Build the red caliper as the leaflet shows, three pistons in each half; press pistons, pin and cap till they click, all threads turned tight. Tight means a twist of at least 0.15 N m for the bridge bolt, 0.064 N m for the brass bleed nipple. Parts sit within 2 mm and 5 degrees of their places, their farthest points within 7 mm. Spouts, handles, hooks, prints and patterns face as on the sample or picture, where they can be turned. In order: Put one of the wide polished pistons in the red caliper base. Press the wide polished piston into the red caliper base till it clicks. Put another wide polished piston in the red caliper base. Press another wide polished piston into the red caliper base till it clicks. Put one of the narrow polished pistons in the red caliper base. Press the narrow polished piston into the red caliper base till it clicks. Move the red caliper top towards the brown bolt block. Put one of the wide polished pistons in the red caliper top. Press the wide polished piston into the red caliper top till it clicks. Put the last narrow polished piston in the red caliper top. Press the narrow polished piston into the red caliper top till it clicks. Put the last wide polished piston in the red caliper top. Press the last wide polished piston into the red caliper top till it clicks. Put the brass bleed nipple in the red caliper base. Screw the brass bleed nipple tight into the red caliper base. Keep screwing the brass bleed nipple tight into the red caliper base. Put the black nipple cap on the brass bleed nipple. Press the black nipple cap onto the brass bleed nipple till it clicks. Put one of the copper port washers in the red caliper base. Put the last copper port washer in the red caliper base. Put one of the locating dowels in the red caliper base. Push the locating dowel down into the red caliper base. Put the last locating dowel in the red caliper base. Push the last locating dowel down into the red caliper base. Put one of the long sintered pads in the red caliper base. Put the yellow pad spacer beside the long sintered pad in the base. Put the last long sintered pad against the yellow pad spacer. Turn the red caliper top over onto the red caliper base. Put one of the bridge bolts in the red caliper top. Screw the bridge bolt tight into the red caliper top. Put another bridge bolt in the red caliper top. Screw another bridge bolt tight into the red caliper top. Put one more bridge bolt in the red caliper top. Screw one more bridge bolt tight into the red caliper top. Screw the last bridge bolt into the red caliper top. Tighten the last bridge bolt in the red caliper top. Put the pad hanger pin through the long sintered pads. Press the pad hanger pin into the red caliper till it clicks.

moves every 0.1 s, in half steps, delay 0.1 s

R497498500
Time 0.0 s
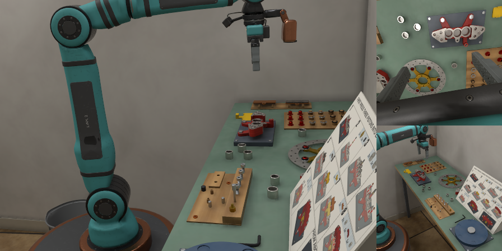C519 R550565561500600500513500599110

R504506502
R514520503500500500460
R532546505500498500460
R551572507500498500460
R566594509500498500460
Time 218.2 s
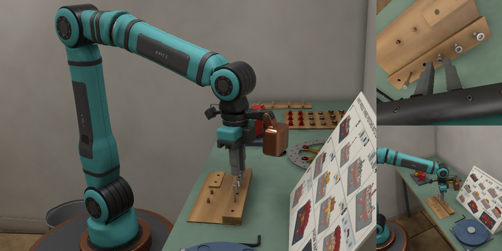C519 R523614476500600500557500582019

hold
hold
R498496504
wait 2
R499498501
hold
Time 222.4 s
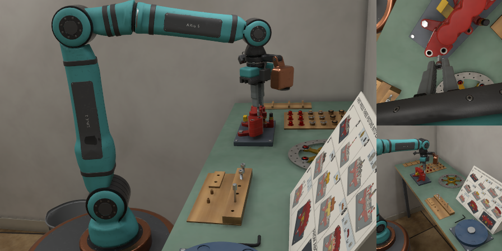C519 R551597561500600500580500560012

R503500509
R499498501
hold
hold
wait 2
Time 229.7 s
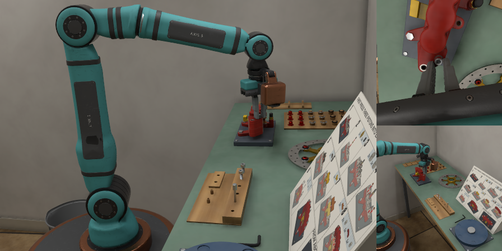C519 R552608560500600500597500526015

R500498500
hold
hold
R500498500
R503498503
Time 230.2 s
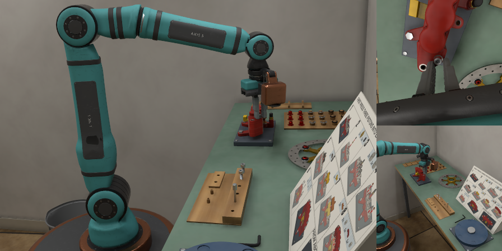C519 R552608560500600500597500526015

R503498514
R499498528
R491498525
R487498512
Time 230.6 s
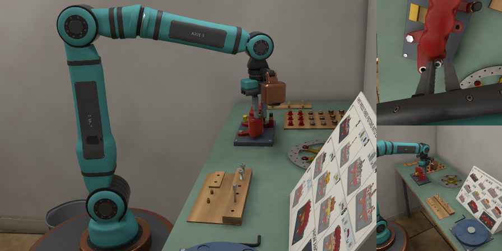C519 R552608563499600499597501526015

R489496488
R494496473
R503496475
R507498487
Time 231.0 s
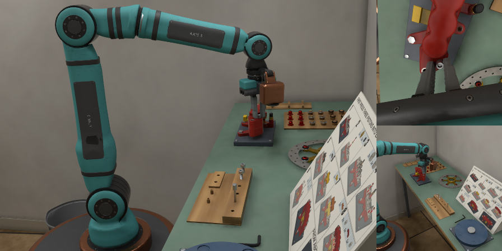C519 R552608561500600500597500526015

R507498510
R504498527
R494498525
R487498512
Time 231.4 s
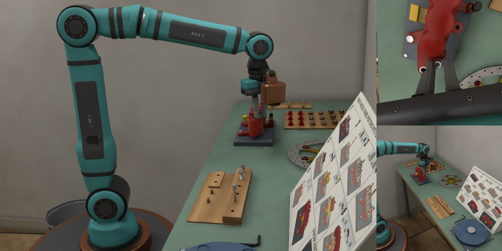C519 R552608563500600500597500526015

R487498490
R492498472
R503496475
R509496486
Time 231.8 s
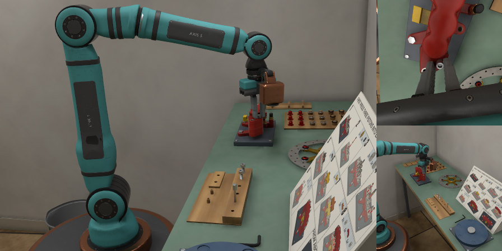C519 R552608561500600500597500526016

R507496510
R504498527
R494500525
R487500512
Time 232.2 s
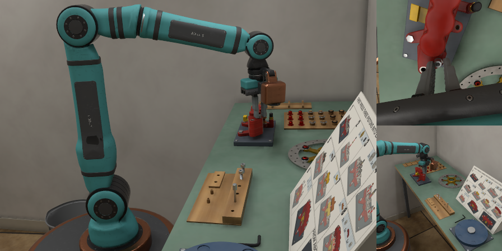C519 R552607563500600500597500526015

R489498488
R491498473
R503496475
R509498489
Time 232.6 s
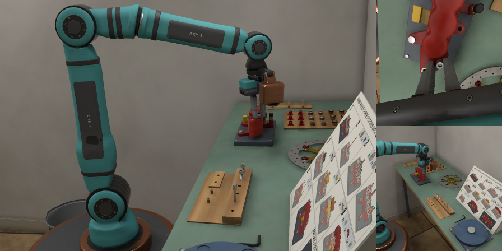C519 R552608561500600500597500526016

R507498510
R504498527
R492498524
R487498512
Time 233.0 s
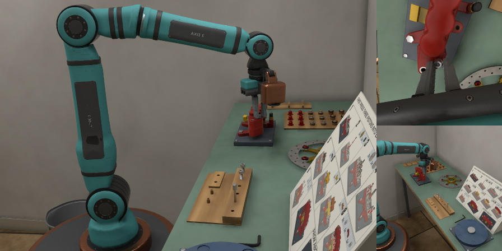C519 R552608563500600500597500526015

R489498488
R492498472
R503496475
R507496487
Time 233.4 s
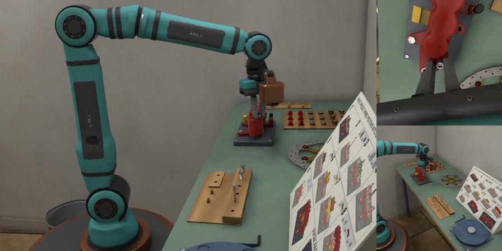C519 R552608561500600500597500526016

R507496510
R504498527
R494500525
R487498512
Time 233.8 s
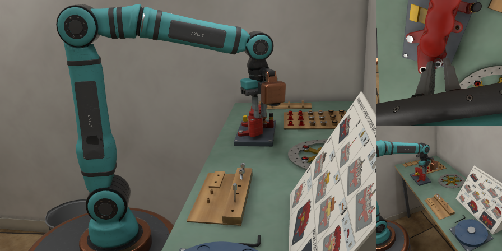C519 R552607563500600500597501526016

R489498488
R492498472
R503498475
R509498486
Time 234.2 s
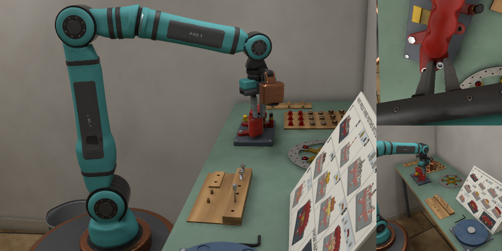C519 R552608561500600500597499526016

R507498510
R504498527
R495498527
R493498515
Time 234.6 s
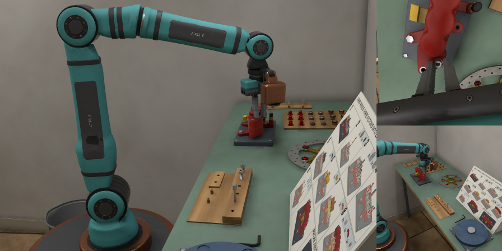C519 R552608563500600500597501526016

R493498504
hold
hold
hold
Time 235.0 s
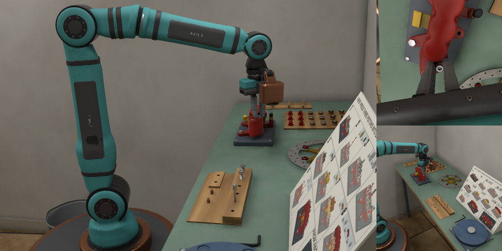C519 R551608564500600500597500526015

hold
R500496494
R500496489500502500500
R500498486500510500500
R500498486500520500500
R500498492500518500500
